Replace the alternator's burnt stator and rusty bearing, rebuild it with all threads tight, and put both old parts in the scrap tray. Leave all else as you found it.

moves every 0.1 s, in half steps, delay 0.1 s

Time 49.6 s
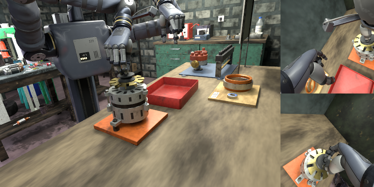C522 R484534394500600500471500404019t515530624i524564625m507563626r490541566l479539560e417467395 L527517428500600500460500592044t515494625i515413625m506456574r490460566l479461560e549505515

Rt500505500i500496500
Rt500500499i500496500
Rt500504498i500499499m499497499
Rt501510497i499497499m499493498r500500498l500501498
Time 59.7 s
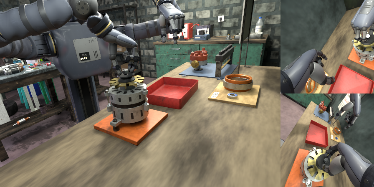C522 R484534394500600499588501547027t515526624i524567625m506568625r490541566l478540558e387498371 L526517428500600500460500592044t515494625i515413625m506456574r490460566l479461560e549505515

R500500500502588499500
R500500500500586500500l500499501
R501500502500588500500e521438524
R501498502500592500500
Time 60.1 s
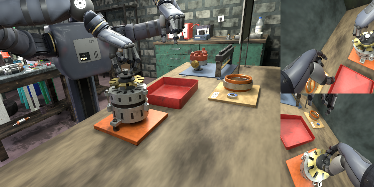C522 R484534394500600500599500483027t515526624i524567625m506568625r490540566l479539559e383485374 L527517428500600500460500592044t515494625i515413625m506456574r490460566l479461560e549505515

R501498502500596500500
R502500499500604500500e576448541
R502502499500608500500
R501500502500610500500e593466551
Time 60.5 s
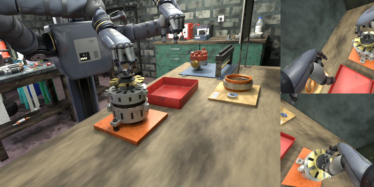C522 R484534394500600500563500422027t515526624i524567625m506568625r490540566l478539560e394473381 L527517428500600500460500592044t515494625i515413625m506456574r490460566l479461560e549505515

R501500502501610502500
R500500500501608502500e590484555
R501500502501578502500
R499500503500534500500
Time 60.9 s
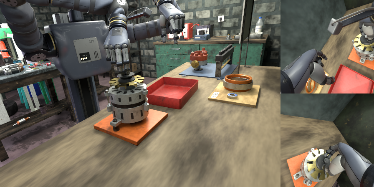C522 R484534393500600500486500401027t515526624i524567625m506568625r490540566l478539560e414468392 L527517428500600500460500592044t515494625i515413625m506456574r490460566l479461560e549505515

hold
hold
Rt500501500m500499500
Rt500504500i500496500m500495500
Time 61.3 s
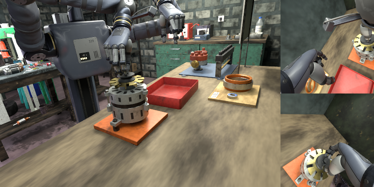C522 R484534394500600500471500404027t515526624i524567625m506568625r490540566l478539560e417468394 L527517428500600500460500592044t515494625i515413625m506456574r490460566l479461560e549505515

Rt500504500
Rt500504500i500496500m500495500
R500498500t500504500i500496500m500495500
Ri500496500m500495500
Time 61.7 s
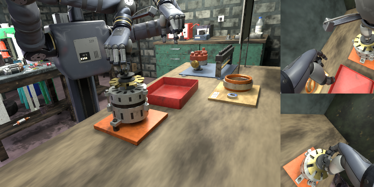C522 R484534394500600500471500404019t515530624i524563625m506563625r490540566l478539560e417468394 L527517428500600500460500592044t515494625i515413625m506456574r490460566l479461560e549505515

Rt500504500i500496500m500500499
Rt500499500i500498500m500501499
Rt501505498i499499499m500495498l500500499
Rt501511497i499496499m499491498r500500497l501500497
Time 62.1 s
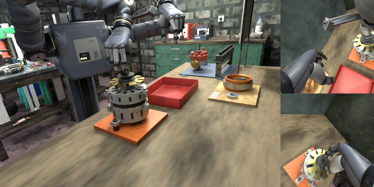C522 R484534394500600500471500404016t515531624i524560625m507563625r490540566l478539560e417468394 L527517428500600500460500592044t515494625i515413625m506456574r490460566l479461560e549505515

R500500500500498500500t501512497i499495499
R500500500500468500500i499495498r500500497l501501497e476494492
R498500501500424500500i499496498m500493497r500500497l501501497
R498500501500398500500t500510497
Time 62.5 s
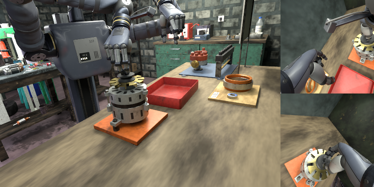C522 R484534394500600500489500401012t516533624i524559625m506561626r490540562l479539556e415467394 L527518428500600500460500592044t515494625i515413625m506456574r490460566l479461560e549505515

R498500501500392500500r500500497l500500498e411518449
R500500500500392500500t499512496i499495499m500492497l500500498
R500500500500392500500t499514495i499494498m500492496r500501497l500500498e411542453
R500500500502398499500t499515495m500491496l500501498
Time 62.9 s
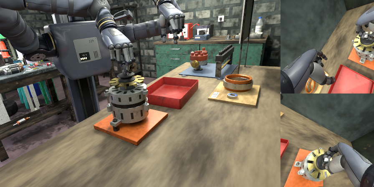C522 R484534394500600500565500424012t516533624i524559625m506560625r490540559l479540553e397471383 L527517428500600500460500592044t515494625i515413625m506456574r490460566l479461560e549505515

R500500500502404499500r500501498
R500500500500408500500t499511497i499497499m500493497l500501499e458552473
R500500500499412498500r499501499l500501499
R502500499499414498500t499513496i499496499m499492497e496580472
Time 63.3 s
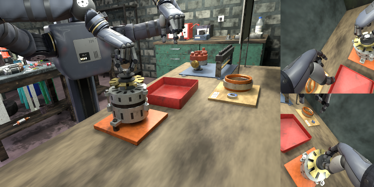C522 R484534394499600500599501485012t516533624i523559625m506560625r490541557l478541552e383482375 L527517428500600500460500592044t515494625i515413625m506456574r490460566l479461560e549505515

R502500499500412500500t499511496i500497499m499493497r500501499
R499502498500410500500t499513496i500496499r500501499
R500500500498404501500t499515495m500492496
R503500501498398501500t499516495i499495498m500491496
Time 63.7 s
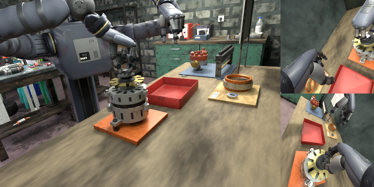C522 R484534394500600500587500549012t516533624i524559625m506560625r490543556l478541551e386497371 L527517428500600500460500592044t515494625i515413625m506456574r490460566l479461560e549505515

R503502501500392500500t498515495
R501502502500390500500e599516522
R501500502498410501500t499509497i499498499m500495498
R501500504499452503500t500501500i500500501m500499500
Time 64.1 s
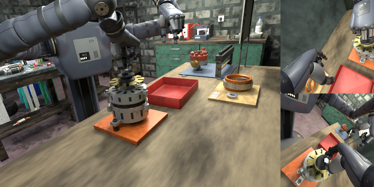C522 R484534393501600501527499596012t516533624i524558624m506560625r490543556l478541551e403504373 L527517428500600500460500592044t515494625i515413625m506456574r490460566l479461560e549505515

Rt500499500i500501500m500501500
Rt499498500i500503500m500503500
Rt499497500i500504500m500505500
Rt499496500i500506500m500506500r500499502l500499501
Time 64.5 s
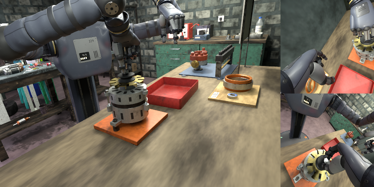C522 R484534394500600501515499599017t516529624i524561625m506562625r490543556l478541551e409504375 L527517428500600500460500592044t515494625i515413625m506456574r490460566l479461560e549505515

Rt499496499i500505500m500505500r500499504l500499503
R500500500t499497500r500499503
Rt499500500i500502501r500499506l501499505
hold
